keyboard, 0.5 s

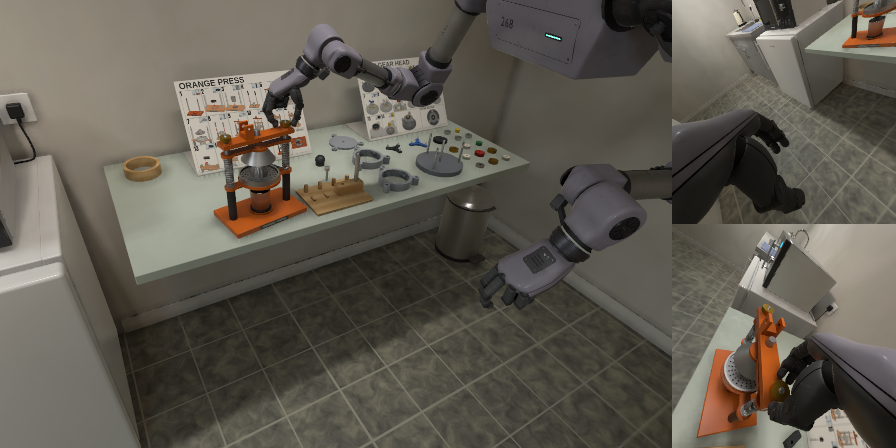R -112 435 1063, 0 100 1, -99 0 -13, 33, tips 15 22 124, 23 71 125, 5 70 125, -11 40 66, -27 37 59. L 344 531 548, 8 98 19, 96 -12 25, 59, tips 15 -9 124, 24 -84 125, 5 -84 126, -11 -40 66, -27 -37 60. Base. Camera 1479, 3 58 81, 100 -6 0

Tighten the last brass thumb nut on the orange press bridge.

R> d2 w1 q7 L> x1
